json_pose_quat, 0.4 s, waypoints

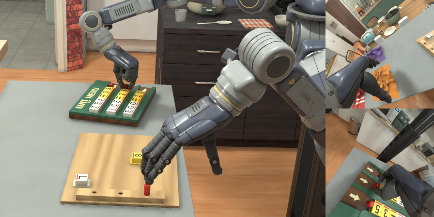R 449 -317 47, -2 0 -100, -95 32 2, 4, tips 16 33 124, 16 59 126, 6 45 63, -10 43 56, -22 42 51. L 428 549 248, 0 0 -100, -100 0 0, 96, tips 15 12 123, 21 -106 124, 4 -106 125, -13 -107 122, -28 -104 102. Base. Camera 596 1319 716, -15 -90 -41, -99 14 5
{"right": {"position": [0.449, -0.317, 0.047], "rotation": [0.008, 0.581, -0.814, -0.004], "gripper": 0.004, "thumb": [0.016, 0.033, 0.124], "index": [0.016, 0.059, 0.126], "middle": [0.006, 0.045, 0.063], "ring": [-0.010, 0.043, 0.056], "little": [-0.022, 0.042, 0.051]}, "left": {"position": [0.428, 0.549, 0.248], "rotation": [0.001, 0.707, -0.707, -0.001], "gripper": 0.096, "thumb": [0.015, 0.012, 0.123], "index": [0.021, -0.106, 0.124], "middle": [0.004, -0.106, 0.125], "ring": [-0.013, -0.107, 0.122], "little": [-0.028, -0.104, 0.102]}, "base": [0.000, 0.000, 0.000]}

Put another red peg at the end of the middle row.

{"right": {"position": [0.453, -0.318, 0.066], "gripper": 0.010, "thumb": [0.017, 0.030, 0.124], "index": [0.016, 0.064, 0.126], "ring": [-0.010, 0.043, 0.055], "little": [-0.021, 0.041, 0.051]}, "left": {"position": [0.428, 0.549, 0.249]}}
